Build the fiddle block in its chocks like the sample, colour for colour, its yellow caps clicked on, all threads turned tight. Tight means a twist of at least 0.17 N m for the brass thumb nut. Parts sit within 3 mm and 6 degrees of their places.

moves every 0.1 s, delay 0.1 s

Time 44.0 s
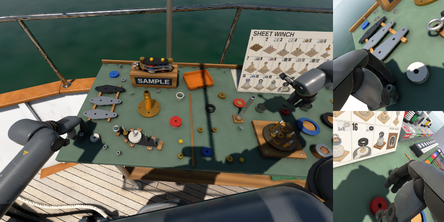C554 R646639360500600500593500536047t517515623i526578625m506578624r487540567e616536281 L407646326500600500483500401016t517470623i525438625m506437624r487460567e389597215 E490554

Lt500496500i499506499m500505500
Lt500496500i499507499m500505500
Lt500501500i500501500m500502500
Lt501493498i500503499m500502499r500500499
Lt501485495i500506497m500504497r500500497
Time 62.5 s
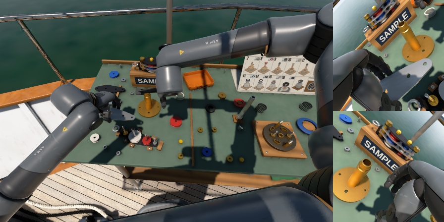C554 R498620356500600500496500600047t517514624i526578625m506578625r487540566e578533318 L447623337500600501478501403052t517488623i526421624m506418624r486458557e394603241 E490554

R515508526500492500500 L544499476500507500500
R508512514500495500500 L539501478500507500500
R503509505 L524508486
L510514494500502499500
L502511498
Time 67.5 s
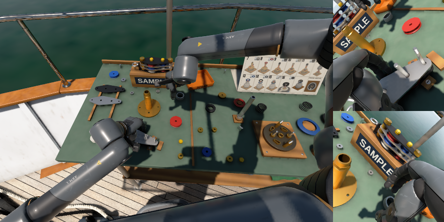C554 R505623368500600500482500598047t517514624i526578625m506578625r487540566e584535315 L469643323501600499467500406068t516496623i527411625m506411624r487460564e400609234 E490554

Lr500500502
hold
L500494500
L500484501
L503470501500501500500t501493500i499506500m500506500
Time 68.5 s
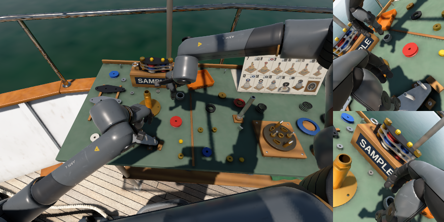C554 R505623368500600500482500598047t517514624i526578625m506578625r487540566e584535315 L480624324501600499454500411038t517481623i526427625m506426625r487460567e403608247 E490554

L547499489500519500500t500498500m500503500
L543501483500519500500i500501500m500501500
L539506476500519500500t500493499i500504499m500504499r500500498
L535516469500518499500t500499500i500501500m500501500r500499500
L530524466500517499500t500494499i500504499m500504499r500500499
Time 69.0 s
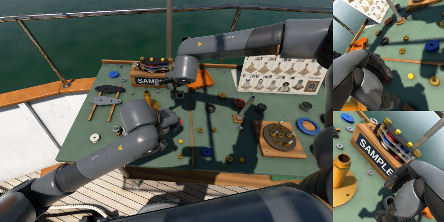C554 R505623368500600500482500598047t517514624i526578625m506578625r487540566e584535315 L503625316499600500426500432028t517475623i526431624m506431624r487460566e411608259 E490554

L526529466500516500500t500502500i500499500m500499500r500500501
L518528473500512500500
L509525484499506499500t500503501m500498501
L503518494499502499500
L501508499
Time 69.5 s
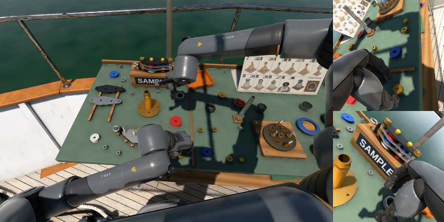C554 R505623368500600500482500598047t517514624i526578625m506578625r487540566e584535315 L514639302500600500414500449030t517477624i526431624m506430625r487460567e413611254 E490554

hold
L500500500500500500500
hold
L501502500
L503506501
L504510502
L503512502
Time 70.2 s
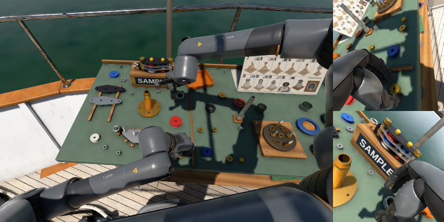C554 R505623368500600500482500598047t517514624i526578625m506578625r487540566e584535315 L514641303500600500414500449030t517477624i526431624m506430625r487460567e413611254 E490554

L501512500
L499509500
L499506500
Li500499501
hold
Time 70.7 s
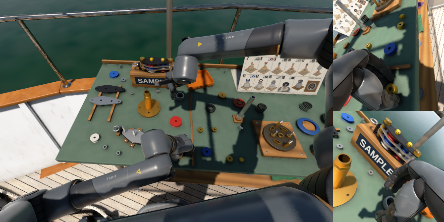C554 R505623368500600500482500598047t517514624i526578625m506578625r487540566e584535316 L516645303501600500414501449029t517477624i526431624m506430624r487460567e414612253 E490554

Li500498501
hold
L497503499m500499500
L496500498i500497501
L496499497t500494500i500504500m500505500
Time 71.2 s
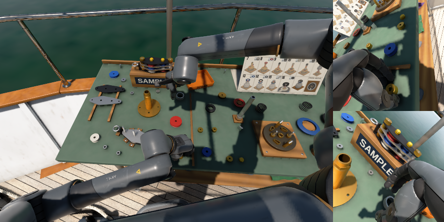C554 R505623368500600500482500598047t517514624i526578625m506578625r487540566e584535315 L515645303501600500414501449030t517477624i526431625m506430625r487460567e414612253 E490554

Lm500505500
Lt500494500i499507500m500505500
L500499500t500495500i499505500m500505500
Lt500495500i499506500m500505500
Lt500500499i500502500m500505500
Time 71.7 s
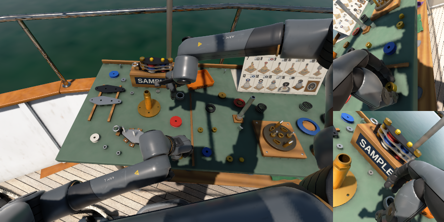C554 R505623368500600500482500598047t517514624i526578625m506578625r487540566e584535315 L514644302500600500414500449018t517470624i525436625m506436625r487460567e413612252 E490554

Lt500496499i500503499m500502499
Lt501488497i500506498m500504498r500500498
Lt502481494i499508497m500506496r500500497
Lt502480493i499509497m500508496r500500497
L500496500i499510497r500500497
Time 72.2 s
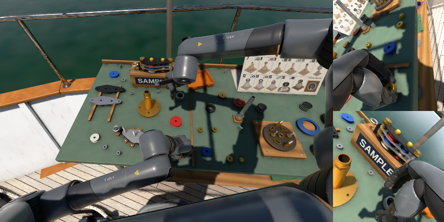C554 R505623368500600500482500598047t517514624i526578625m506578625r487540566e584535315 L514644302500600500414500449014t516468624i525438625m506438624r487460565e413612252 E490554

L500488500t503482494m500509497r500500497
L498477503500499500500r500500497
L493467509500497500500r500500497
L486463516500494500500
L477464525500491500500r500499497
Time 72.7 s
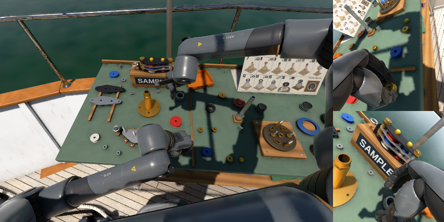C554 R505623368500600500482500598047t517514624i526578625m506578625r487540566e584535315 L513635304500600500415500447013t517467623i525438625m506438625r487460560e413611255 E490554

L470470530500488500500
L464479532500486500500
L460487530500485500500r500499499
L456493527501484500500
L453497522501484501500
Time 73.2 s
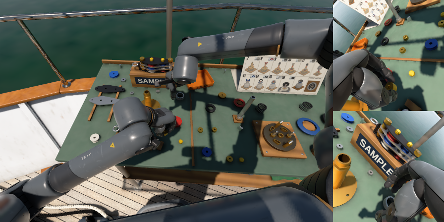C554 R505623368500600500482500598047t517514624i526578625m506578625r487540566e584535315 L494622320501600500431500428013t517467623i525438625m506438625r487458557e405606256 E490554

L450498517501484501500
L449497512500484500500
L448497508500485500500
L449497504500485501500
L452496501500486501500
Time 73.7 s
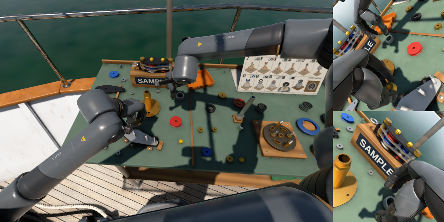C554 R505623368500600500482500598047t517514624i526578625m506578625r487540566e584535315 L469621327501600500452500412013t517467623i525438625m506438625r487458557e397604246 E490554

L463500499500490500500
L480509499501495500500
L492512500500498501500
L498507500500499501500
hold
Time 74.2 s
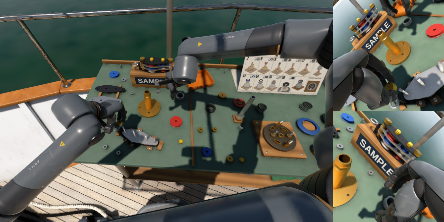C554 R505623368500600500482500598047t517514624i526578625m506578625r487540566e584535315 L453623328500600500466500406013t517467623i525438625m506438625r487458557e393602236 E490554

hold
hold
L504503499
L507507498
L506508498500501500500
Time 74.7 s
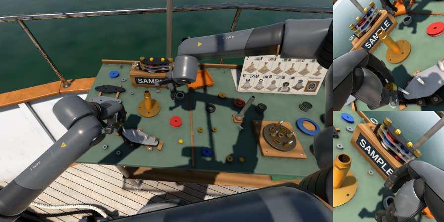C554 R505623368500600500482500598047t517514624i526578625m506578625r487540566e584535315 L453624327500600500467500406013t517467623i525438625m506438625r487458557e393602236 E490554

L503507499
L501506501
L500506502
L499505502
L500505500
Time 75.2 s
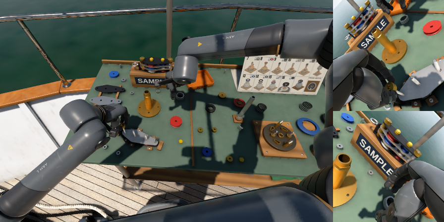C554 R505623368500600500482500598047t517514624i526578625m506578625r487540566e584535315 L455628327500600500466500406013t517467623i525438625m506438625r487458557e394603236 E490554

hold
L500501500
hold
hold
L500506500
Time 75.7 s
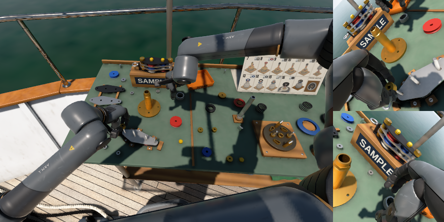C554 R505623368500600500482500598047t517514624i526578625m506578625r487540566e584535315 L455629328500600500466500406013t517467623i525438625m506438625r487458557e394603235 E490554

L500513499
L500519499
L501520499
L501518499
L500513499
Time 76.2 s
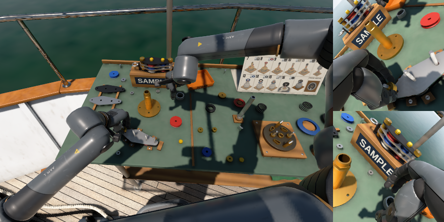C554 R505623368500600500482500598047t517514624i526578625m506578625r487540566e584535315 L455636328500600500466500406013t517467623i525438625m506438625r487458557e395605233 E490554

hold
L501502499
hold
hold
R500492500 L500500500t502487496i499508497m500507497
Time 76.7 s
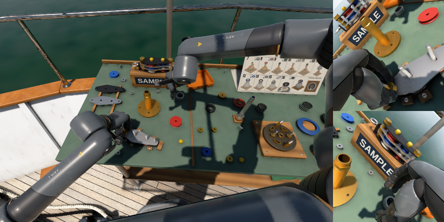C554 R505623368500600500482500598047t517514624i526578625m506578625r487540566e584535315 L455640327500600500466500406013t517467623i525438625m506438625r487458557e396605232 E490554

R500483500 Lt500496499i500503499m500502499
R500472500 Lt500501500i500499500m500499500
R500465500 Lt500501500i500498500m500498500
R500462500 Lt500501500i500498500m500498500
R500464500 L500498500t500502500i500498500m500498500
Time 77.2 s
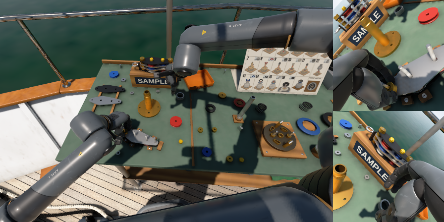C554 R505612368500600500482500598047t517514624i526578625m506578625r487540566e586530313 L455640327500600500466500406017t516470624i525436625m506437625r487458557e396605232 E490554

R500472499500500500500 L500491500t500505500i500495500m500495500r500501502
R500481500 L500482500t500506500i501494500m500494500r500501505
R500491500 L500471501i500496500r500502506
R500497500 L500462502r500501506
L500456505r500500505
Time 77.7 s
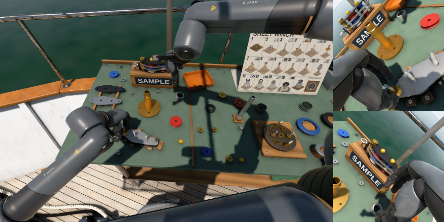C554 R505599368500600500482500598047t517514624i526578625m506578625r487540566e588526311 L455633327500600500466500406029t516476624i526430625m506430625r487459561e395604234 E490554

L500453510r500500503
L500454517r500500502
L501457523500499500500
L500462524
L500466522
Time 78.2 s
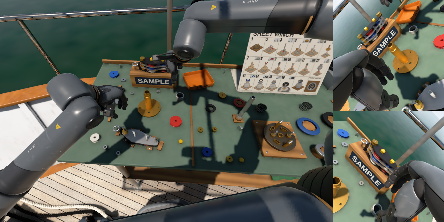C554 R505599368500600500482500598047t517514624i526578625m506578625r487540566e588526311 L455609334500600500466500406030t516476624i526430625m506430625r487460567e394600249 E490554

L500473517
L500481511
L500491505
hold
hold
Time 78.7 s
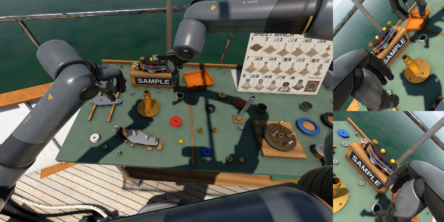C554 R505599368500600500482500598047t517514624i526578625m506578625r487540566e588526310 L455597341500600500466500406030t516476624i526430625m506430625r487460567e395595261 E490554

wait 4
L500501500
hold
hold
hold
B500500497
B500500488
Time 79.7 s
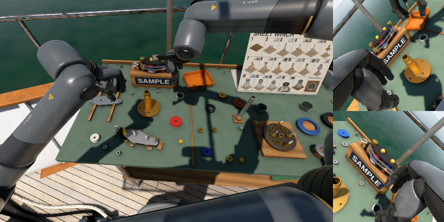C554 R505599368500600500482500598047t517514624i526578625m506578625r487540566e588526310 L455598342500600500466500406030t516476624i526430625m506430625r487460567e395595260 E490554

B500500474
R502500500 B500500459
L503499500 B500500447
R503500500 B500500438
B500500431
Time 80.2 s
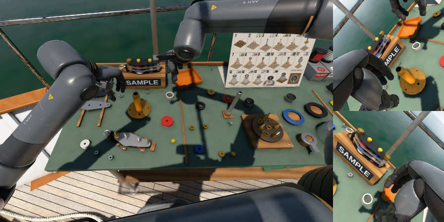C554 R505599368500600500482500598047t517514624i526578625m506578625r487540566e589526310 L455598342500600500466500406030t516476624i526430625m506430625r487460567e396595261 E490554

R501499499 B500500426
L500500500 B500500424
B500500424
R500500500 B500500426
R500500500500501500500 B500500430
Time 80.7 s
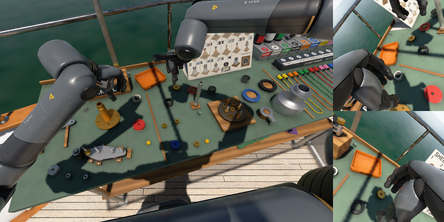C554 R506599368500600500482500598047t517514624i526578625m506578625r487540566e589526310 L456597342500600500466500406030t516476624i526430625m506430625r487460567e396595261 E490554

B500500438
B500500448
L499500499 B500500460
R498500500 L498500499 B500500472
R497500500 B500500486
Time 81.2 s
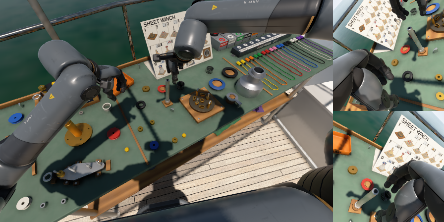C554 R505599368500600500483500599047t517514624i526578625m506578625r487540566e588526310 L455597342500600500466500406030t516476624i526430625m506430625r487460567e395595261 E490554

R497500500500499500500 L498500499
hold
hold
hold
hold
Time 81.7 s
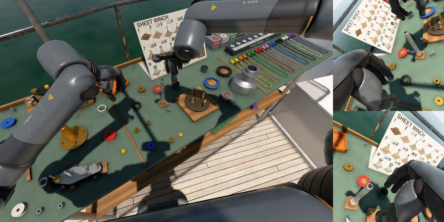C554 R505599368500600500482500598047t517514624i526578625m506578625r487540566e588526310 L455598341500600500466500406030t516476624i526430625m506430625r487460567e396595260 E490554

L490500500500498500500t500503500i500497500m500497500
L477500500500496500500t500509500i501492500m500492500
L463500500500494500500t500514500i501487500m500487500
L453500500500493500500t500514500i501486500m500486500
L447500500500492500500
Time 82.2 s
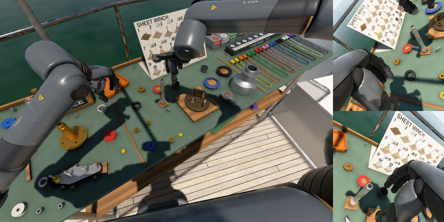C554 R505600368500600500482500598047t517514624i526578625m506578625r487540566e588526310 L446598341500600500471500404046t516484624i526422625m506422625r487460567e392595256 E490554

L445500500500491500500
L445500501500491500500
L445500501500491500500
L445500500500491500500
L444500500500490500500
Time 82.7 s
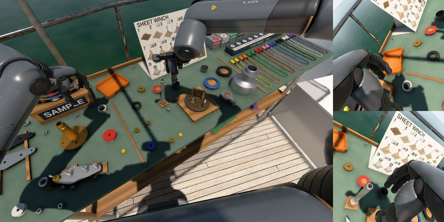C554 R505599368500600500482500598047t517514624i526578625m506578625r487540566e588526310 L414598342500600500489500401064t516493624i527413625m506412625r487460567e385592242 E490554

L445501500500490501500
L444500501500491501500
L445500501500491500500
L445500500500491500500
L444500500501491501500
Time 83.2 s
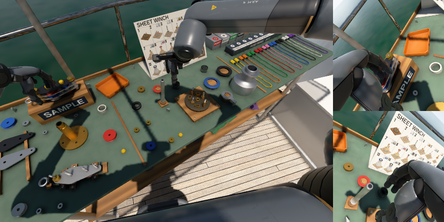C554 R505599368500600500482500598047t517514624i526578625m506578625r487540566e588526310 L387599342501600500504500400064t516493624i527413625m506412625r487460567e383590238 E490554

L444500501501490501500
L444500500500490501500
L445500500500491501500
L445500500500491501500
L444500500500491501500
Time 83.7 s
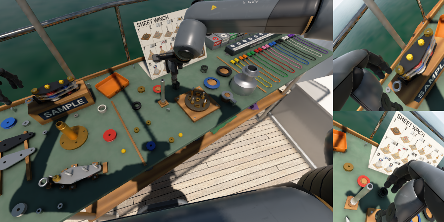C554 R505599368500600500482500598047t517514624i526578625m506578625r487540566e588526310 L357599343500600500521500402064t516493624i527413625m506412625r487460567e380585239 E490554

L447505500501491500500
L451513500501491500500
L460528500500493501500
L467541500500495502500
R500500500 L472548500500495501500
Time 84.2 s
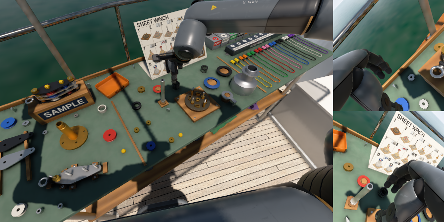C554 R505599368500600500482500598047t517514624i526578625m506578625r487540566e588526310 L330606343501600500536500407064t516493624i527413625m506412625r487460567e379581245 E490554

L474548500500495501500
L477548500500496501500
L481544500501497501500
L487536500
L494525501500499501500
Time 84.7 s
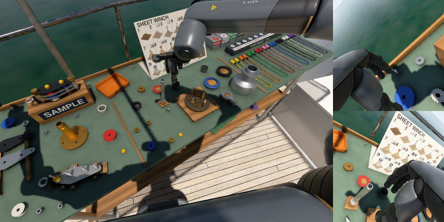C554 R505599368500600500482500598047t517514624i526578625m506578625r487540566e588526310 L316633343501600500544500410064t516493624i527413625m506412625r487460567e383583254 E490554

L499513501
hold
hold
hold
L502507499
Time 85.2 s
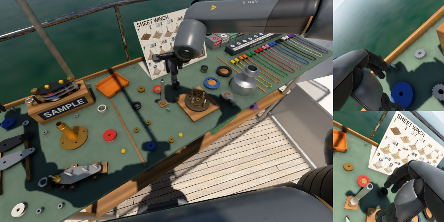C554 R505599368500600500482500598047t517514624i526578625m506578625r487540566e588526310 L315638343500600500544500410064t516493624i527413625m506412625r487460567e384583255 E490554

L503514499
L503518499
L502518499
L502516499
L501511499
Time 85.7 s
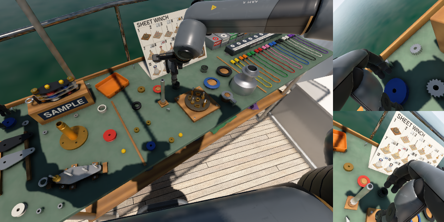C554 R505599368500600500482500598047t517514624i526578625m506578625r487540566e588526310 L316644343500600500544500410064t516493624i527413625m506412625r487460567e385585256 E490554

L500505500
hold
hold
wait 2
L500500500
L500501500t501497500i500502500m500503500
